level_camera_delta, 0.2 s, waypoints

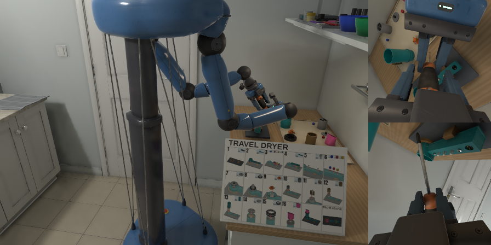R 466 558 1386, -19 34 92, -77 53 -36, 25. L 445 532 1390, 56 83 0, -77 52 -37, 56. Base. Camera 1547, 0 42 91, 100 0 0

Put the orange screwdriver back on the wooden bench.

R500500500500500501475 L453430499500501501500 B501500500
